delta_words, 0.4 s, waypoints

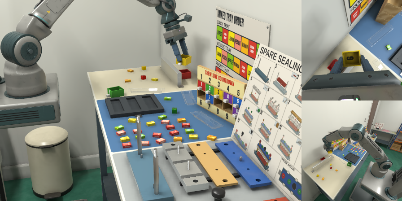R 123 433 1648, 31 93 -18, -52 1 -85, 53. Base. Camera 558, -1 36 93, 100 3 0

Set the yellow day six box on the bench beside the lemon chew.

R left 63 down 17 near 4 tipnear 1 cw 26 close 5 B500500500
